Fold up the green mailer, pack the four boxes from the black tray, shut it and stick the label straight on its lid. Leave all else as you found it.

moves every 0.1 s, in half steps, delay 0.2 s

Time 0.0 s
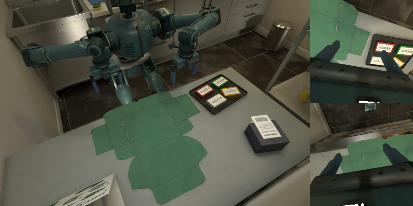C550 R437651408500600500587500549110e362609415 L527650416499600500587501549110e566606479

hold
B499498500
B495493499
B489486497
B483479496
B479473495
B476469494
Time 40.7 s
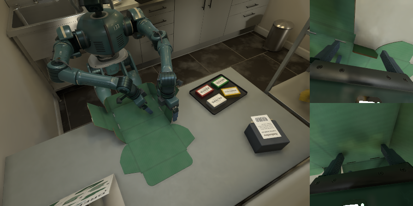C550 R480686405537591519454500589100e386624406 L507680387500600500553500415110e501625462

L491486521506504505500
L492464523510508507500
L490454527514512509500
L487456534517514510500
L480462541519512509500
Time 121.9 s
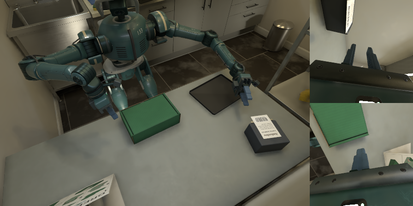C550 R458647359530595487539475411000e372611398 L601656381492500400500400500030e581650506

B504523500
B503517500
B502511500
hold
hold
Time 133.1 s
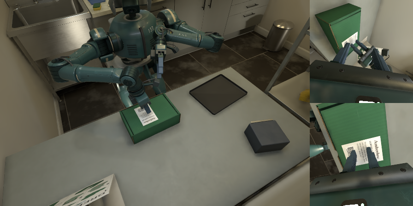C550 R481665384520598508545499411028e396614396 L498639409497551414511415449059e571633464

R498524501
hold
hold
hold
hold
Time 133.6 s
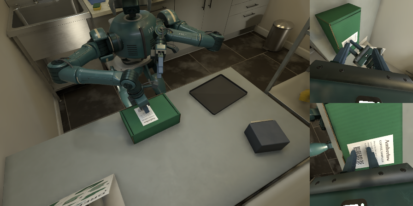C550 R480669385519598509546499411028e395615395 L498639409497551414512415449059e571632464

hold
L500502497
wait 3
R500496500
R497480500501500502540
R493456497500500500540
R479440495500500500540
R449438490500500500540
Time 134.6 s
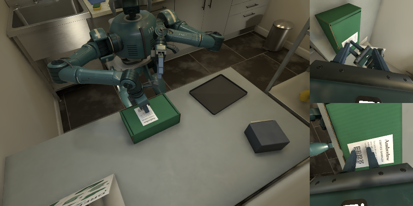C550 R480665385519598510546500411039e395614396 L498639409497551414512415449059e571632464

R416444482500500500532e434488525
R399448479e425492532
R394450480 L500500500
R396452482
R394450480501500502500
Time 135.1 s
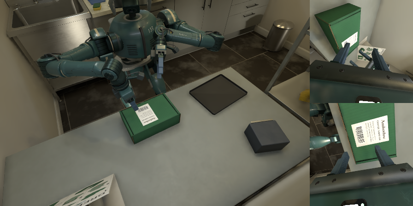C550 R459650380519598509546500411080e380612403 L498639409497551414512415449059e571632464

R396450479
R403452481
R440470489
R478490496
R499500498
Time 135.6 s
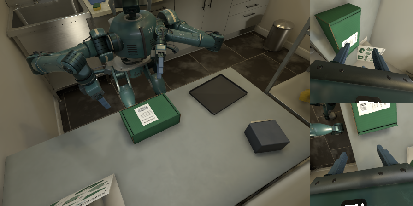C550 R435638375519598510546500411080e367614410 L498639409497551414511415449059e571632464

hold
hold
hold
hold
hold
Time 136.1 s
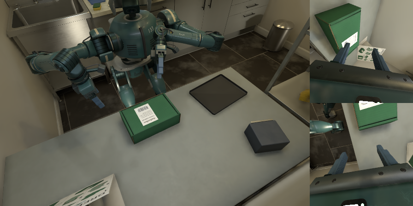C550 R435638375518598510546500411080e367614410 L498639409497551414512415449059e571632464

hold
hold
hold
hold
hold
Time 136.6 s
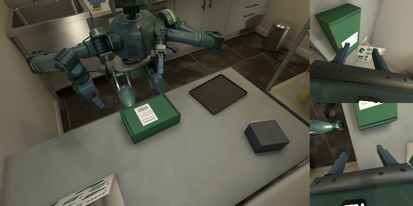C550 R435638375518598510546500411080e367614410 L498639409497551414512415449059e571632464

done
